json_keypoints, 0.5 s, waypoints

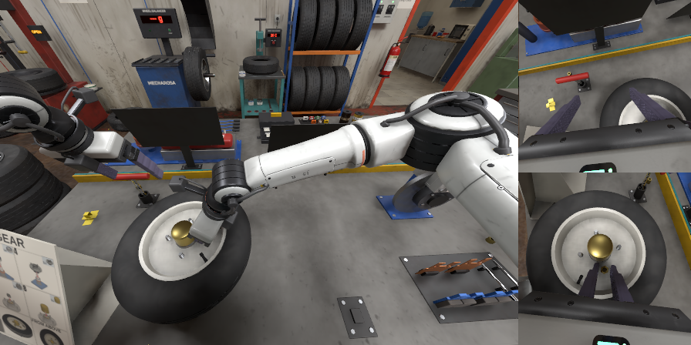R 385 151 926, 13 41 -91, 96 -29 0, 27. L 499 340 1041, 42 0 -91, 0 -100 0, 118. Base. Head 0 43. Camera 153 0 1367, 73 0 -68, 0 -100 0
{"right": {"points": [370.0, 102.0, 1034.8, 362.6, 157.5, 926.1, 407.6, 143.8, 926.1]}, "left": {"points": [448.5, 339.8, 1149.4, 499.5, 271.1, 1040.5, 499.3, 409.2, 1040.9]}, "base": [0.0, 0.0, 0.000], "head": [-0.001, 0.749]}

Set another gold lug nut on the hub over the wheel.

{"right": {"points": [369.8, 95.0, 1075.3, 362.7, 150.5, 966.6, 407.7, 136.5, 966.7]}}
